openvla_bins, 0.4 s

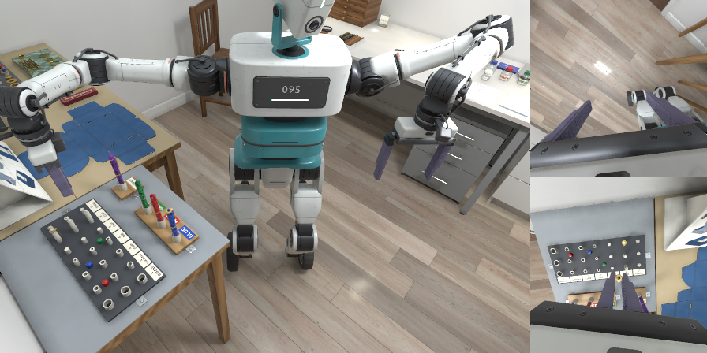R -519 31 841, -4 71 70, -54 -61 58, 15. L 367 -8 858, -4 70 71, -100 1 -6, 128. Base. Camera 831, 4 -70 -71

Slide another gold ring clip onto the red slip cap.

198 108 117 128 128 128 0 128 128 128 128 128 128 255 128 128 128
